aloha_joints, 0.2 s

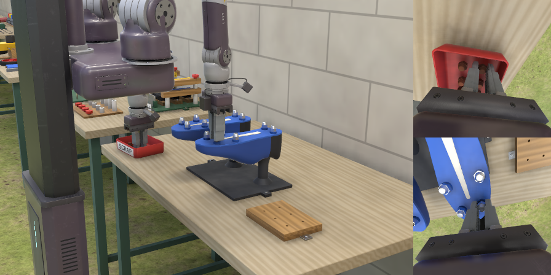R joints -21 11 72 93 -3 4 -154, 291 -103 194, 0 0 -100, -5 -100 0, 16. L joints 44 56 64 64 0 -5 53, 251 374 25, 0 0 -100, -99 -12 0, 18. Torso joints 921. Base. Camera -439 -1363 641, 46 84 -30, 87 -49 -1
[0.772, 0.984, 1.120, 1.119, -0.004, -0.088, 0.924, 0.19, -0.358, 0.196, 1.253, 1.623, -0.051, 0.072, -2.684, 0.17, 0.921, 0.000, 0.000, 0.000]

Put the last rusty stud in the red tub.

[0.772, 0.989, 1.117, 1.115, -0.002, -0.084, 0.921, 0.33, -0.359, 0.205, 1.254, 1.618, -0.044, 0.067, -2.691, 0.13, 0.921, 0.000, 0.000, 0.000]
